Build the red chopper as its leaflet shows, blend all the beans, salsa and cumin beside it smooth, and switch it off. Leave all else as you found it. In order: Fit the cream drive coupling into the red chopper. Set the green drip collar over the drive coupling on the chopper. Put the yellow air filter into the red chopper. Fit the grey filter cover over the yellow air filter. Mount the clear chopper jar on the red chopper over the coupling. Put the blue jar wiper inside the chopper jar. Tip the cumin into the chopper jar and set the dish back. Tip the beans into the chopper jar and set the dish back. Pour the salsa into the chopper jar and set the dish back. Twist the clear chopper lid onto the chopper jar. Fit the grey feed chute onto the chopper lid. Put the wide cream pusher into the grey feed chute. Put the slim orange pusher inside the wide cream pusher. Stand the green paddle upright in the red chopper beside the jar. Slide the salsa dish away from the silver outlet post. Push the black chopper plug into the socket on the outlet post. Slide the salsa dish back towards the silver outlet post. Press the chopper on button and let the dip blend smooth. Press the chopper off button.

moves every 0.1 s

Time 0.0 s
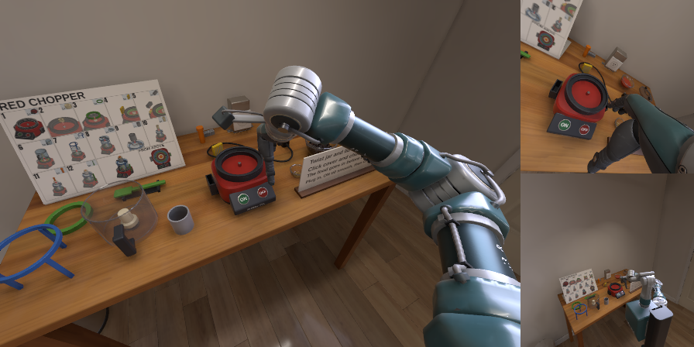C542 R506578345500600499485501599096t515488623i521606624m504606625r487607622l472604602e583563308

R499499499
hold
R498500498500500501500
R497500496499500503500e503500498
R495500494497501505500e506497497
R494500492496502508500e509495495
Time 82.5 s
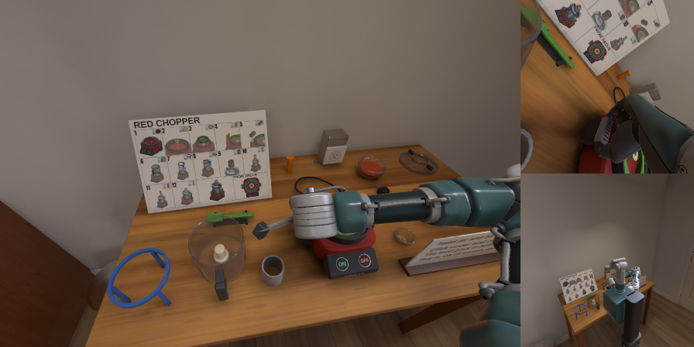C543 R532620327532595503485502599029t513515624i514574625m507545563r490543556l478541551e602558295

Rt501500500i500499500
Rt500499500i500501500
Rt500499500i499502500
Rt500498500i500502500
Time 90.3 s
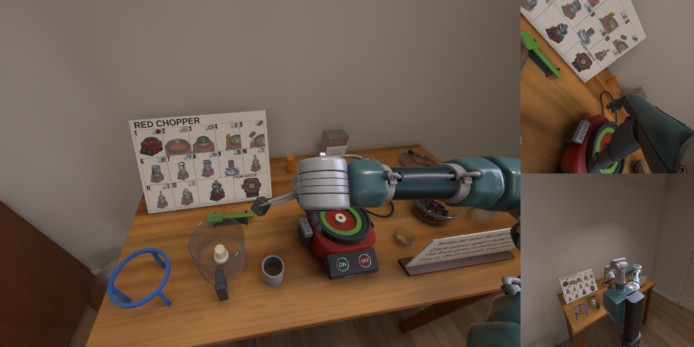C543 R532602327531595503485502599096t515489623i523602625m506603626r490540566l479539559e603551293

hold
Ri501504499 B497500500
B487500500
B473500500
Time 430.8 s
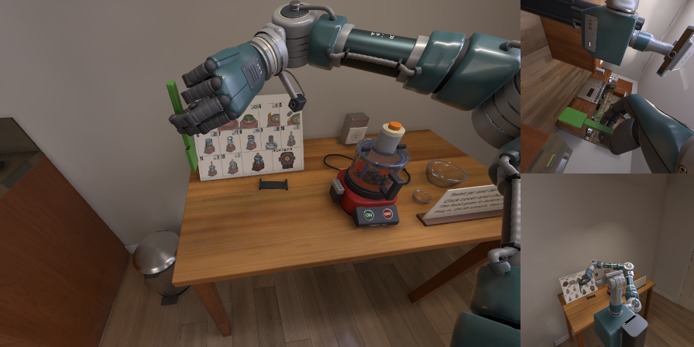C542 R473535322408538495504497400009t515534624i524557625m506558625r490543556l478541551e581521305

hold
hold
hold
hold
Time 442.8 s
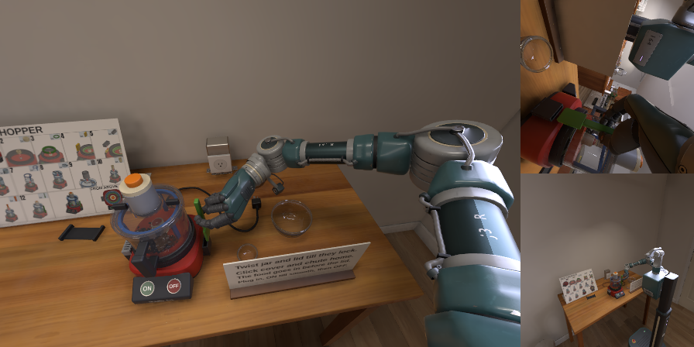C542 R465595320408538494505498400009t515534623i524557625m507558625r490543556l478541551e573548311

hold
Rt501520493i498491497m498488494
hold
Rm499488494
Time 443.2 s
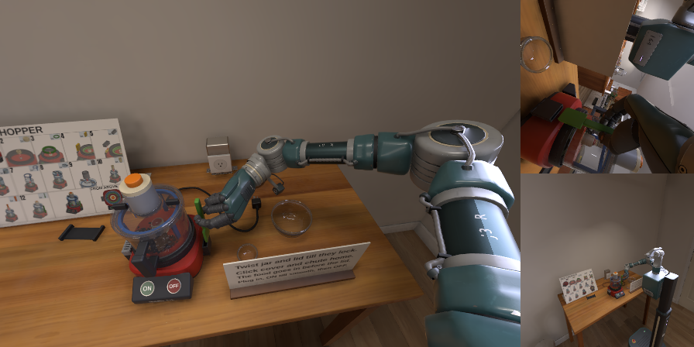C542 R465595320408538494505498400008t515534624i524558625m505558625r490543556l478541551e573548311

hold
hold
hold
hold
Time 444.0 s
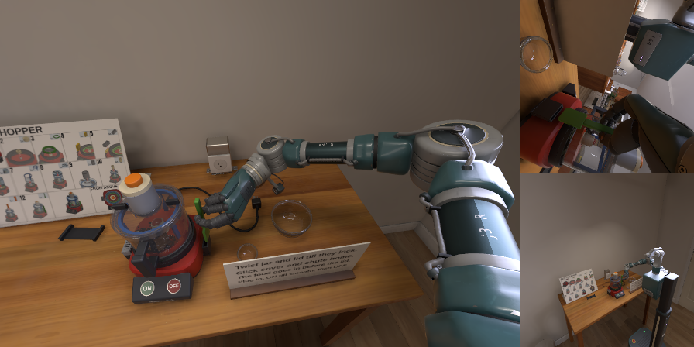C542 R465595320408538494505498400009t515534623i523558625m506558625r490543556l478541551e573548311

Rt501519493i499491496m499489494
hold
Rt501520492m500488494
Rt501522491i498490496
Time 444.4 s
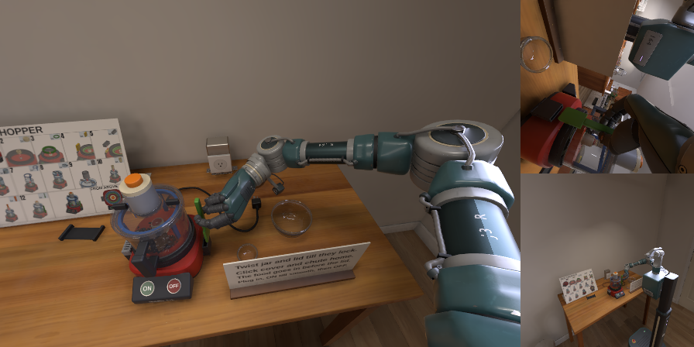C542 R465595320408538494505498400008t515534623i524557625m506557625r490543556l478541551e573548311

Rt502524490i498489496m500487493
hold
hold
Rt501523491
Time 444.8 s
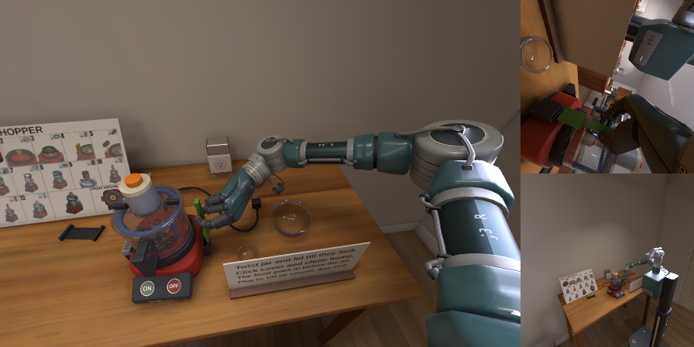C542 R465595320408538494505498400008t516534623i524557625m507558625r490543556l478541551e573548311

hold
Rt501521492i497490497m498488494
hold
Rt501519493i498491497
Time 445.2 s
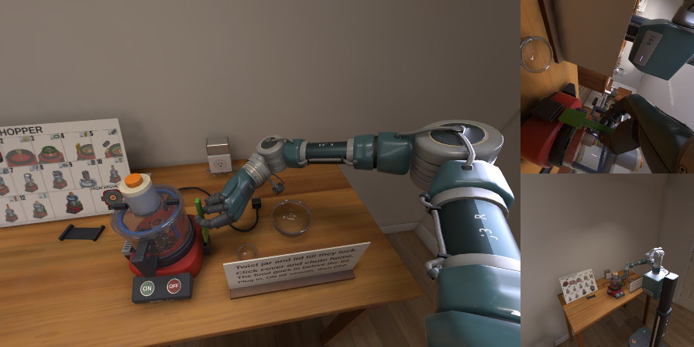C542 R465595320408538494505498400008t516534623i523558626m506558625r490543556l478541551e573548311

Rt501518493m500489494
Rm500490495
Rt500517494i498492497
hold
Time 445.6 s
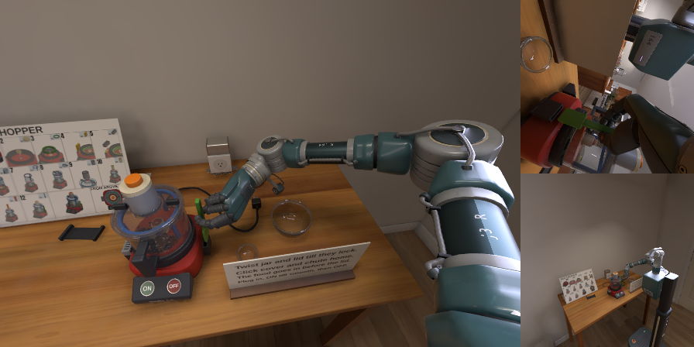C542 R465595320408538494505498400009t515534623i524557625m506557625r490543556l478541551e573548311

Rt500518494
Rt501519493
hold
hold
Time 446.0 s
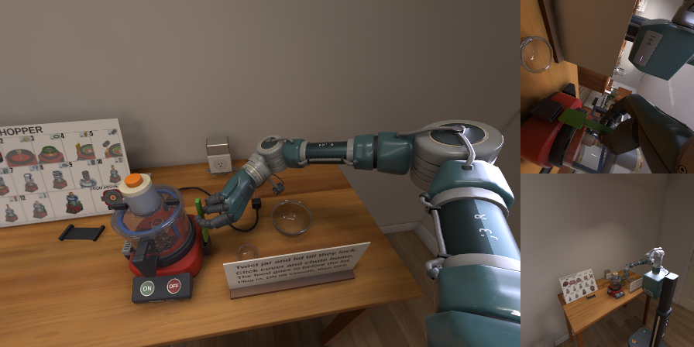C542 R465595320408538494505498400009t515534624i523558625m506557625r490543556l478541551e573548311

Rt501520492i499491496m499489494
Ri499490496
hold
Rt501522491m499488494
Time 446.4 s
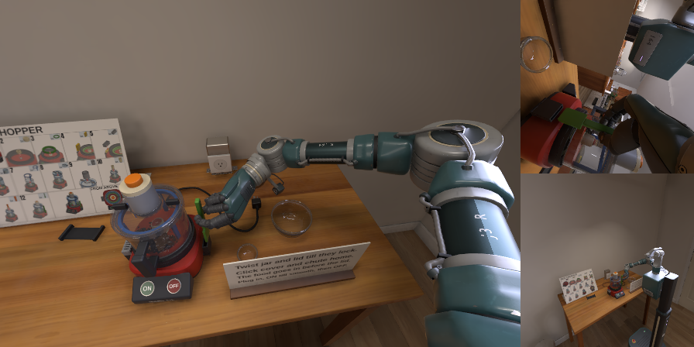C542 R465595320408538494505498400008t515534623i524557625m506557625r490543556l478541551e573548311

Rt501524491i497489496m499487494
Rt501524490
hold
Rt501523491
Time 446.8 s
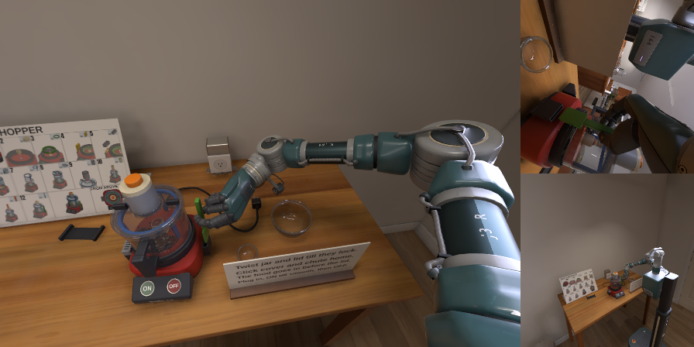C542 R465595320408538494505498400008t515534623i523558625m505557625r490543556l478541551e573548311

Rt501522492m500488494
hold
Rt501520492i499489496
hold
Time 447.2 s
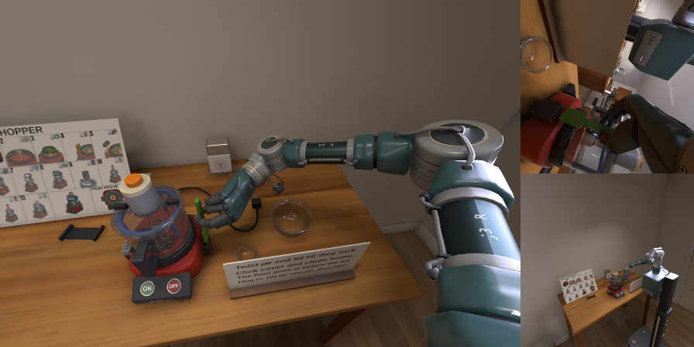C542 R465595320408538494505498400008t515534624i524558625m505557625r490543556l478541551e573548311

hold
hold
Rt500520493i498491497m501489495
Rt500519493
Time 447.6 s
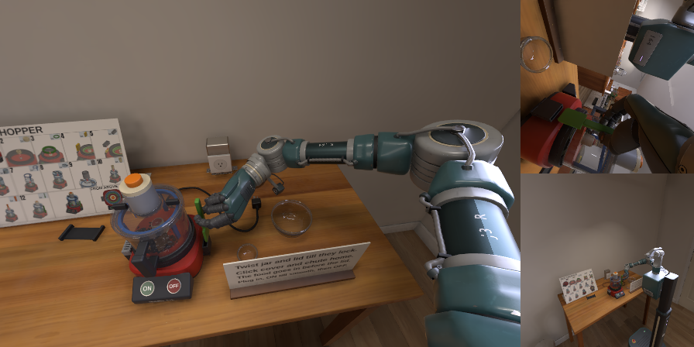C542 R465595320408538494505498400008t515534624i524557625m505558625r490543556l478541551e573548311

hold
Rt500518494i498492497m499490495
Rt500517494
Rt500516494i498493497
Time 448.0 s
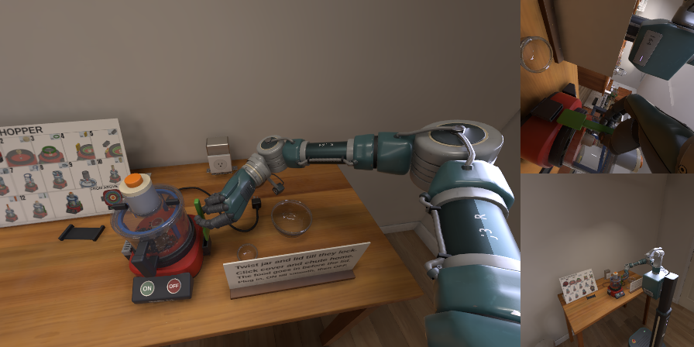C542 R465595320408538494505498400009t515534624i524557625m507558625r490543556l478541551e573548311

Rm499491495
Rt501517494m499490495
Rt501521493i498491497m499489495
Rt502524491i498490496m499488494
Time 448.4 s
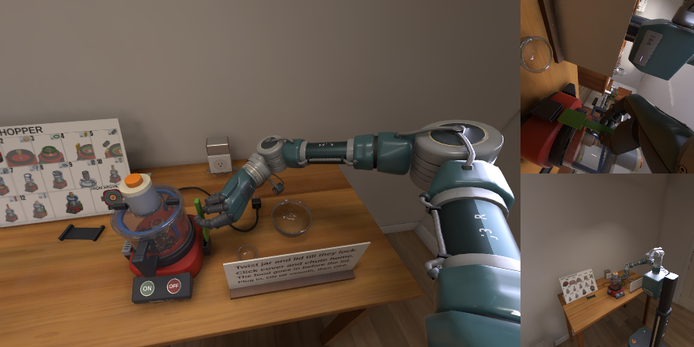C542 R465595320408538494505498400008t515534624i524557625m506558625r490543556l478541551e573548311

Ri498489496m499487494
Rt502522491
Rt502521492i498490496m500488494
hold
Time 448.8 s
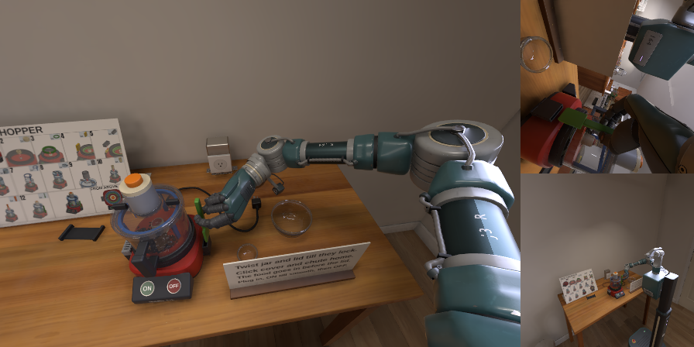C542 R465595320408538494505498400008t515534624i523557625m506557625r490543556l478541551e573548311

Rt501520492m500489494
Rt501519493i498491497m500489495
Rm500490495
Rt501518493
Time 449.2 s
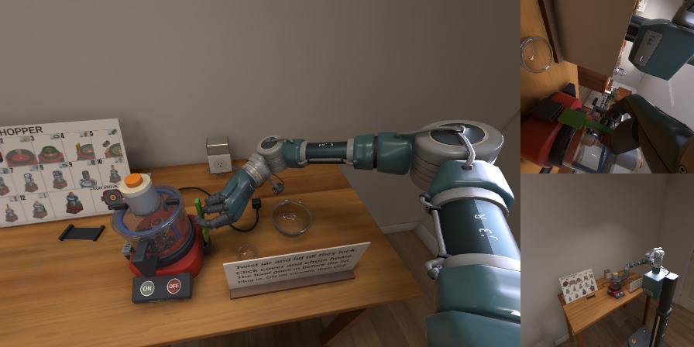C542 R465595320408538494505498400008t515534624i523557625m507558625r490543556l478541551e573548311

hold
Rt500517494i499492497
hold
Rt501517494
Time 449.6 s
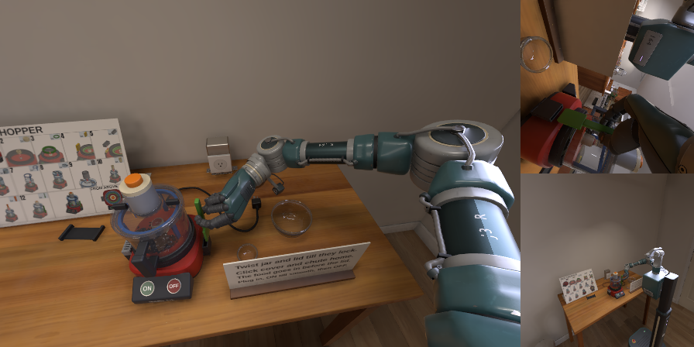C542 R465595320408538494505498400009t515534624i523557625m507557625r490543556l478541551e573548311

hold
hold
hold
hold
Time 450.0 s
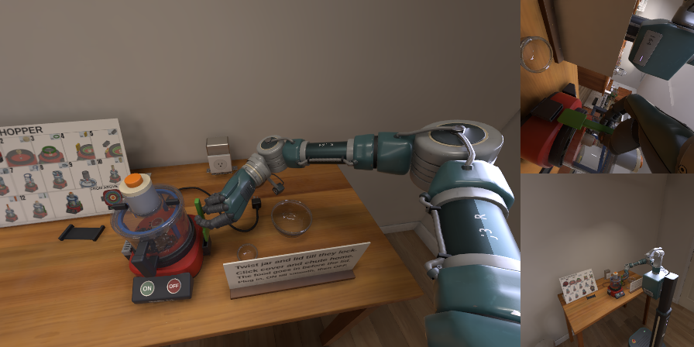C542 R465595320408538494505498400009t515534624i523557625m507557625r490543556l478541551e573548311

hold
hold
hold
hold
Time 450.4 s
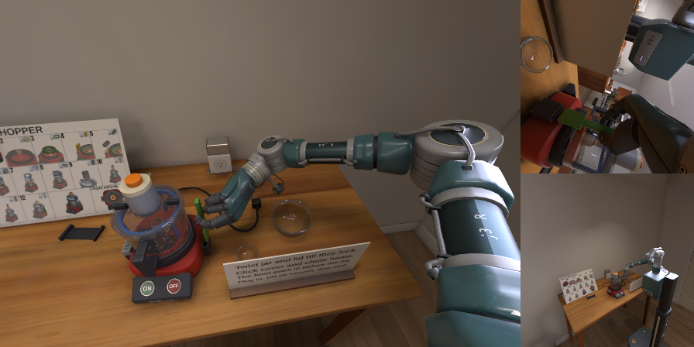C542 R465595320408538494505498400009t515534624i523557625m507557625r490543556l478541551e573548311

hold
hold
hold
hold
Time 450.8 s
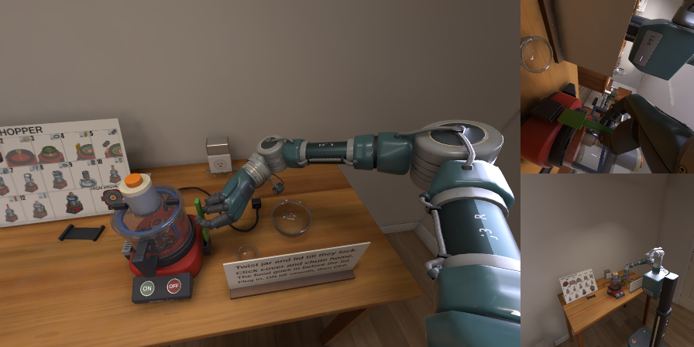C542 R465595320408538494505498400009t515534624i523557625m507557625r490543556l478541551e573548311

hold
hold
hold
hold
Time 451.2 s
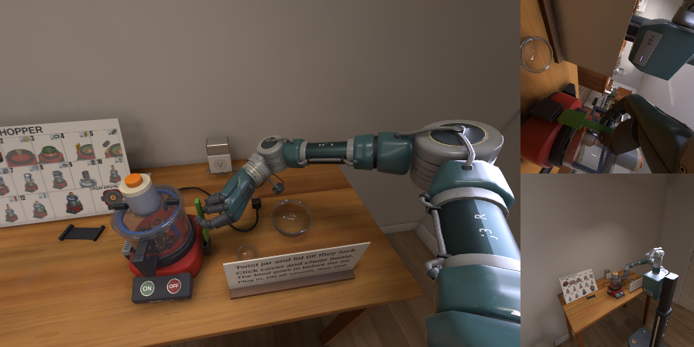C542 R465595320408538494505498400009t515534624i523557625m507557625r490543556l478541551e573548311

hold
hold
hold
Rt501518493m498490495
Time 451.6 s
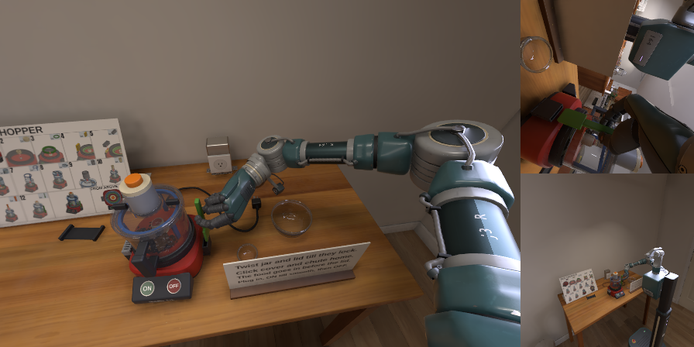C542 R465595320408538494505498400009t515534624i523557625m507557625r490543556l478541551e573548311

hold
hold
Rt502520493i499491496m500489495
Rt502522492i498490496m500488494
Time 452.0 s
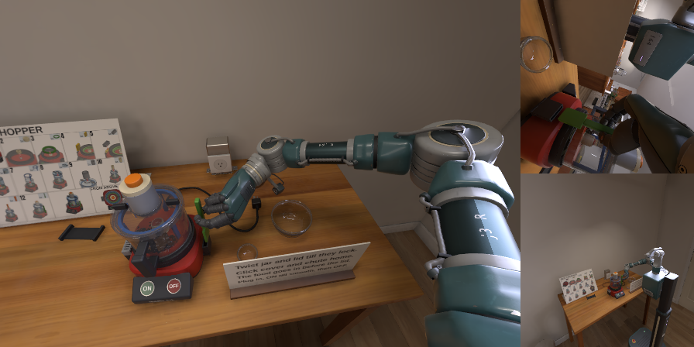C542 R465595320408538494505498400008t515534623i524557625m506557625r490543556l478541551e573548311

Rt502522491i498489496
Ri498490496
hold
Rt501521492
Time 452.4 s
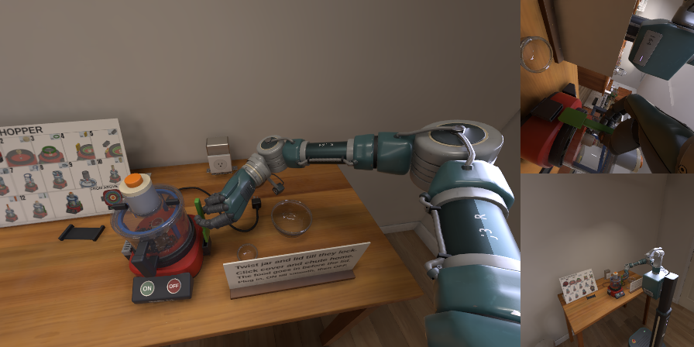C542 R465595320408538494505498400008t516534623i524558625m506557625r490543556l478541551e573548311

hold
hold
hold
hold
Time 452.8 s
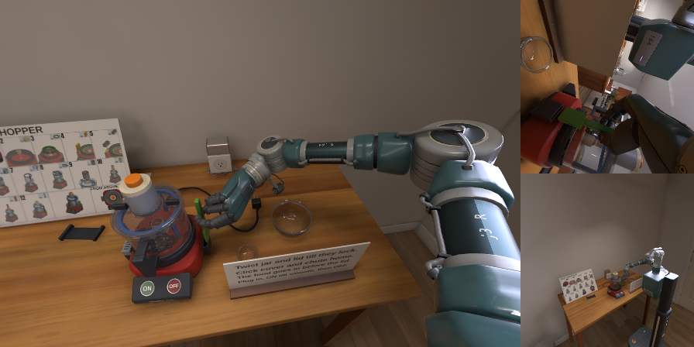C542 R465595320408538494505498400008t515534623i524557625m506557625r490543556l478541551e573548311

hold
hold
Rt501520493i498491497m499489495
hold
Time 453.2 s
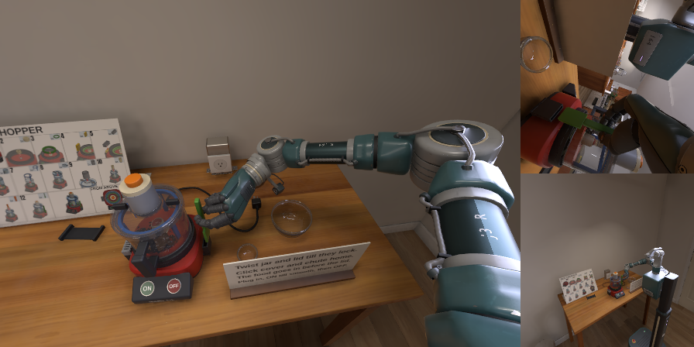C542 R465595320408538494505498400008t515534623i523558625m506557625r490543556l478541551e573548311

hold
Rt501519493i499490496
hold
Rt500518493i499491496
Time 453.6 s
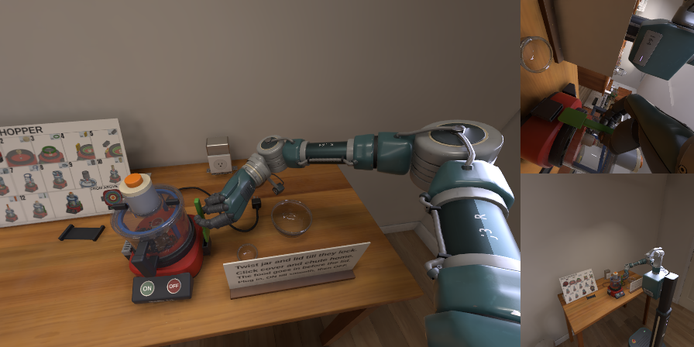C542 R465595320408538494505498400008t515534624i524557625m506558625r490543556l478541551e573548311

Ri498492497m500490495
hold
hold
Rt501520492i498490496m499488494
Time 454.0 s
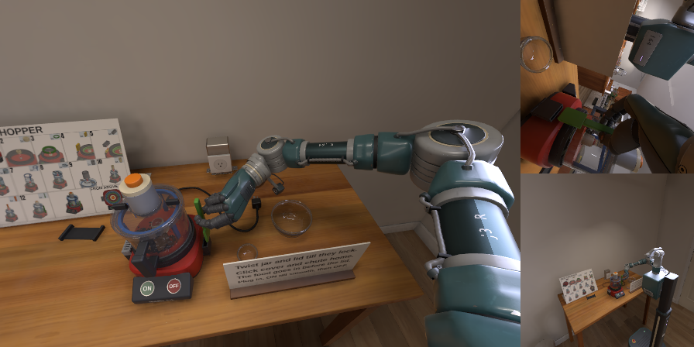C542 R465595320408538494505498400009t515534623i524558625m506558625r490543556l478541551e573548311

hold
hold
hold
Rt501522491
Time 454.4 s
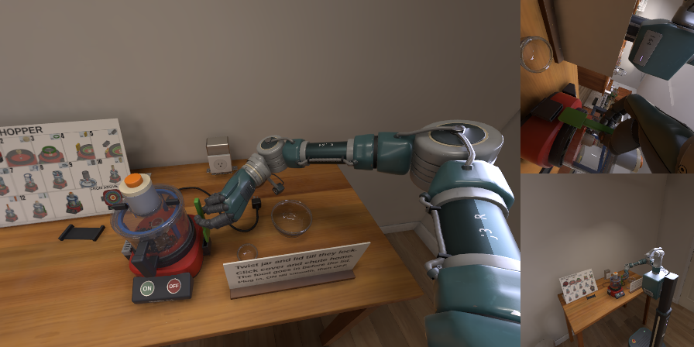C542 R465595320408538494505498400008t515534623i523558625m506558625r490543556l478541551e573548311

Ri498489496m499487493
hold
hold
hold
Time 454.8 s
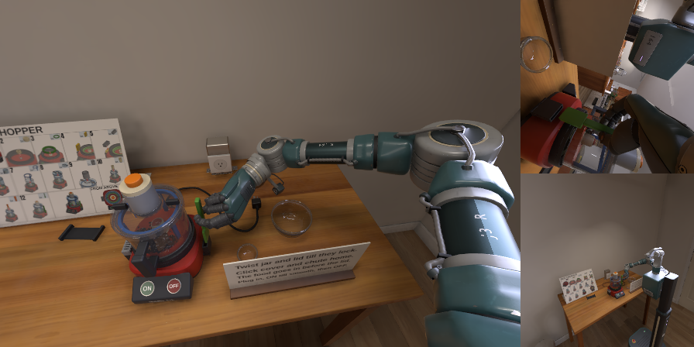C542 R465595320408538494505498400008t515534623i523558625m505557625r490543556l478541551e573548311

hold
hold
R497502499501498500500
R494504499502497500500
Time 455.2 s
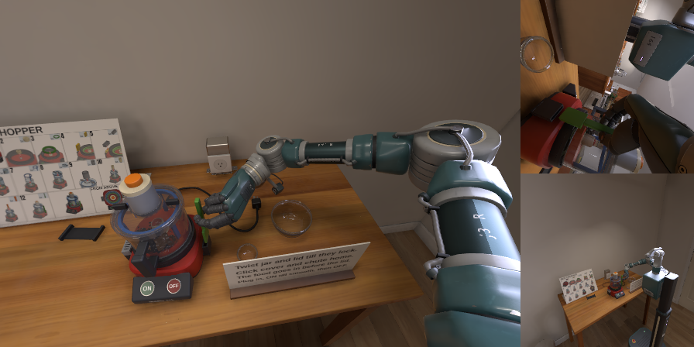C542 R465595320408538493507498400008t515534623i523558625m505557625r490543556l478541551e572548312

R492505499502496499500
R493504499502497499500
R495503499501498499500
R498501499
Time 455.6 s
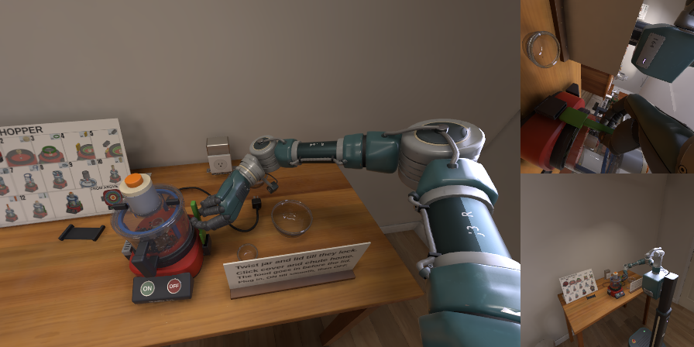C542 R463597320408539490511500401008t515534623i523558625m505557625r490543556l478541551e569549313

hold
hold
hold
hold
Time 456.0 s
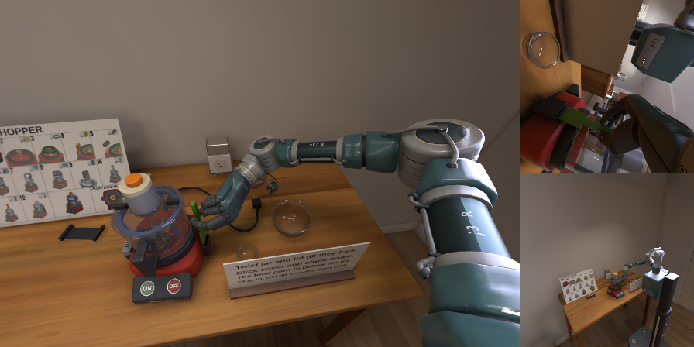C542 R463597320408539490511500401008t515534623i523558625m505557625r490543556l478541551e569549313

hold
hold
R500501499
R500503499500500499500
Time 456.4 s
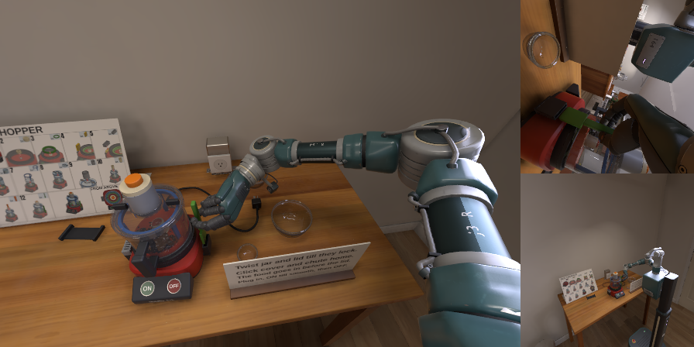C542 R463597320408539490511500401008t515534623i523558625m505557625r490543556l478541551e569549313

R499505498
R499505498t500522491m501488494
R499506498
R499506499
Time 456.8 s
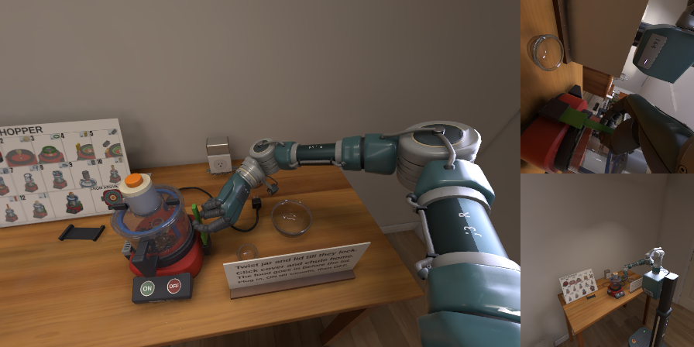C542 R463600320409540490511500401008t515534623i523557625m507557625r490543556l478541551e568550313

R499506499
R499505499t500521492
R499504499
hold
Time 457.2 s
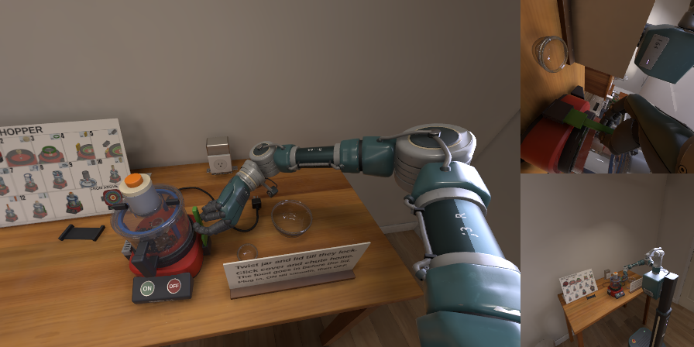C542 R463602320409540490511500401008t515534623i523557625m507557625r490543556l478541551e568551314

Rt499520493i498490497m498489495
hold
hold
Rt500518493i499491496m500490495
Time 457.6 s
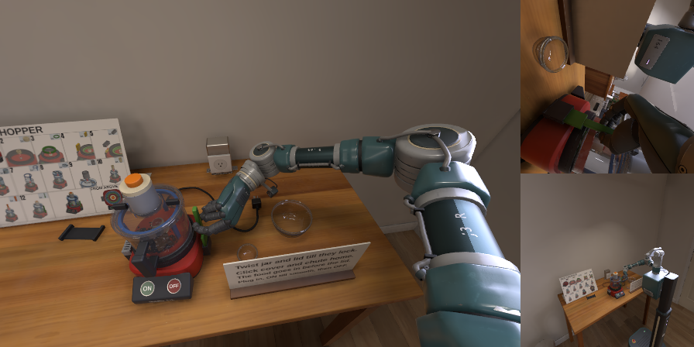C542 R463602320409540490511500401008t515534624i523557626m506557625r490543556l478541551e568551314

hold
hold
Ri498492497
R499502499t500520493i498491497
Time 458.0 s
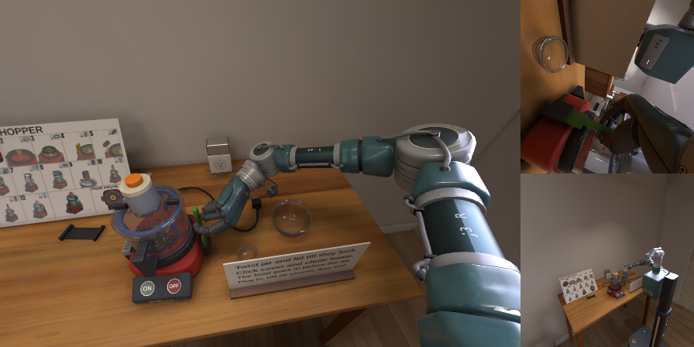C542 R463602320409540490511500401009t515534624i524557625m507557625r490543556l478541551e568551314

R500507499t500521492i498490496m499489495
R500512499e497502501
R499513499e495503502
R499512499e496507502
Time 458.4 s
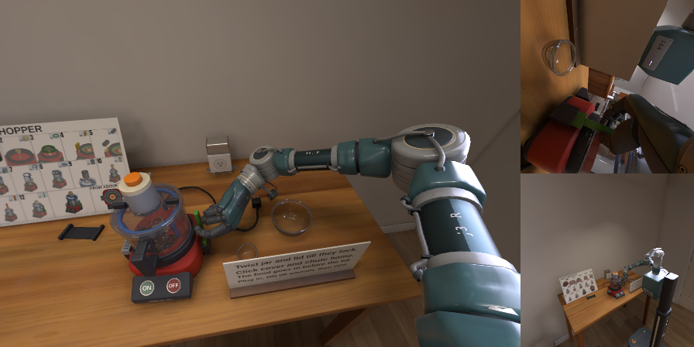C542 R465606322409540490511500401008t515534624i524557625m507557625r490543556l478541551e568552316

R499509499
R500507499
hold
hold
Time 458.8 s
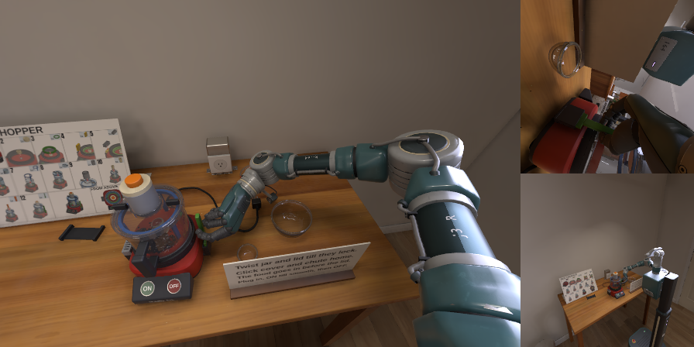C542 R463608320409539490511500401008t515534624i524557625m507557625r490543556l478541551e567554314

hold
hold
hold
Rt500513496i499494498m499494497
